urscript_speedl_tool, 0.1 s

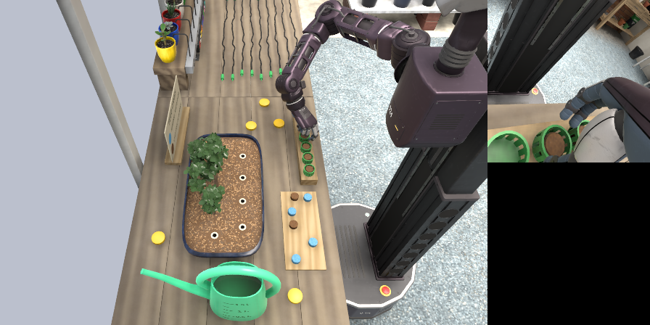R 218 990 867, 0 100 0, 71 0 -70, 40, tips 13 13 105, 20 65 105, 5 66 106, -8 34 54, -19 34 47. Base. Camera 1060, 0 80 60, 100 1 0

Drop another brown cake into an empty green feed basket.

speedl(in_tool([0.000, 0.000, 0.000, 0.00, 0.00, 0.00]), a=5)
rq_move(128)
set_thumb([0.000, 0.000, 0.000])
set_index([0.000, 0.000, 0.000])
set_middle([0.000, 0.000, 0.000])
set_ring([0.000, 0.000, 0.000])
set_little([-0.008, 0.009, -0.007])
set_base([0.000, 0.000, 0.00])
